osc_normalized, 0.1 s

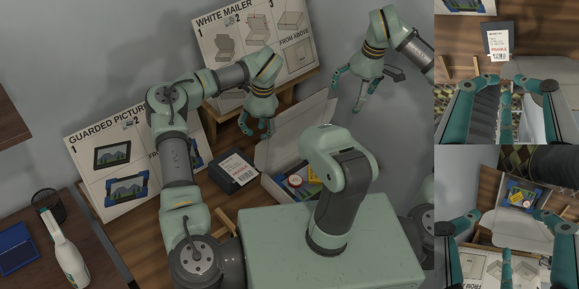R 560 -282 1207, 4 8 -100, -27 96 7, 99, tips 0 -58 147, 50 28 147, -50 29 147. L 533 -7 1129, -1 0 -100, 86 -51 -1, 30, tips 0 23 146, 20 -11 146, -20 -11 146. Base. Camera -323 228 2056, 66 -9 -75, -14 -99 0

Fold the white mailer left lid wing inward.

[0.120, 0.055, -0.086, 0.004, -0.006, 0.054, -0.41, 0.000, 0.000, 0.000, 0.000, 0.000, 0.000, 0.000, 0.000, 0.000, -0.003, 0.001, -0.005, 0.000, 0.000, 0.000, 0.58, 0.000, 0.000, 0.000, 0.000, 0.000, 0.000, 0.000, 0.000, 0.000, 0.000, 0.000, 0.000]
